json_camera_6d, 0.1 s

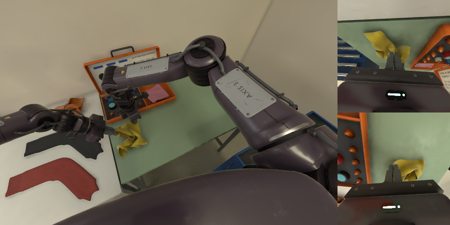R -176 45 661, 0 58 82, 63 64 -45, 3. L -255 95 621, 59 31 75, -30 -78 55, 2. Base. Head -16 54. Camera 640, 0 -58 -82
{"right": {"position": [-0.176, 0.045, 0.661], "rotation": [0.778, -0.513, 0.363, 0.629, 0.637, -0.447], "gripper": 0.003}, "left": {"position": [-0.255, 0.095, 0.621], "rotation": [-0.754, 0.546, 0.364, -0.296, -0.779, 0.553], "gripper": 0.002}, "base": [0.000, 0.000, 0.000], "head": [-0.278, 0.949]}

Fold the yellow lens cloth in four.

{"right": {"position": [-0.161, 0.028, 0.643], "rotation": [0.794, -0.497, 0.350, 0.608, 0.649, -0.457], "gripper": 0.006}, "left": {"position": [-0.246, 0.080, 0.603], "rotation": [-0.790, 0.538, 0.294, -0.314, -0.767, 0.560], "gripper": 0.000}, "base": [0.000, 0.000, 0.000], "head": [-0.280, 0.949]}
